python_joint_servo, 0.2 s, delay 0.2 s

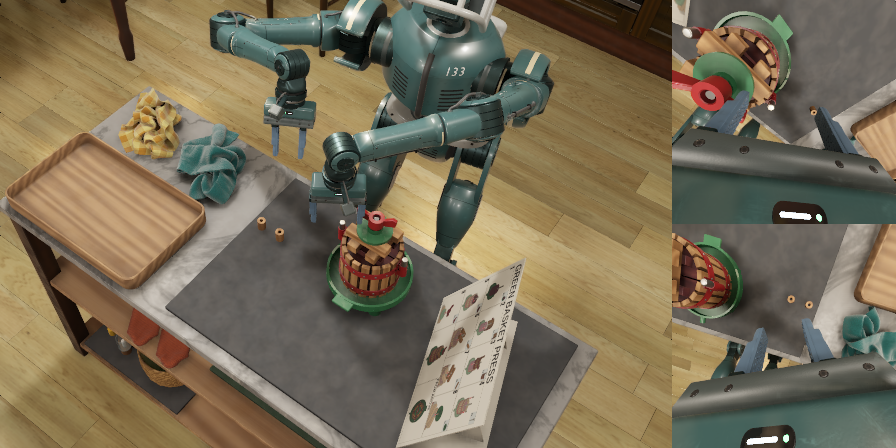R joints 94 59 -69 122 -89 95 43, 425 -213 275, 32 12 -94, 33 -94 0, 47. L joints 118 -6 -118 50 -49 87 73, 538 -34 268, 0 0 -100, 42 -91 0, 88. Torso joints 371. Base. Camera 1473 369 1594, -55 -24 -80, -44 90 4
right.servo_j([1.638, 1.031, -1.199, 2.126, -1.556, 1.659, 0.753])
right.gripper.move(0.047)
left.servo_j([2.056, -0.103, -2.061, 0.877, -0.860, 1.514, 1.270])
left.gripper.move(0.088)
torso.move(0.371)
base.move(0.000, 0.000, 0.000)

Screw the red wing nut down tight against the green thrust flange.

right.servo_j([1.636, 1.032, -1.199, 2.127, -1.557, 1.658, 0.754])
left.servo_j([2.180, 0.050, -2.100, 1.233, -0.824, 1.389, 1.655])
